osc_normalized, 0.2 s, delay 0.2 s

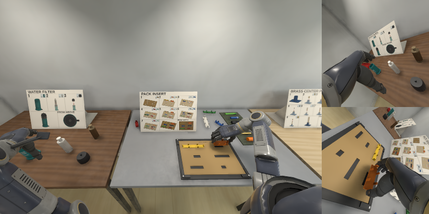R 435 -483 62, 14 -3 -99, 26 97 1, 81, tips 15 0 124, 21 101 124, 4 92 125, -12 91 122, -27 90 109. L 484 425 254, 33 18 -93, -82 -43 -37, 96, tips 15 12 123, 21 -106 124, 4 -106 125, -13 -107 122, -28 -104 102. Base. Head -13 37. Camera 118 -20 643, 78 -17 -60, -22 -98 0

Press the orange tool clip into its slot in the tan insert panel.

[0.000, 0.000, 0.000, 0.000, 0.000, 0.000, -0.38, 0.000, 0.000, 0.000, 0.000, 0.000, 0.000, 0.000, 0.000, 0.000, 0.000, 0.000, 0.000, 0.000, 0.000, 0.000, 0.001, 0.002, -0.001, 0.000, 0.000, 0.000, -1.00, 0.000, 0.000, 0.000, 0.000, 0.000, 0.000, 0.000, 0.000, 0.000, 0.000, 0.000, 0.000, 0.000, 0.000, 0.000, 0.000, 0.000, 0.000, 0.000, 0.000]
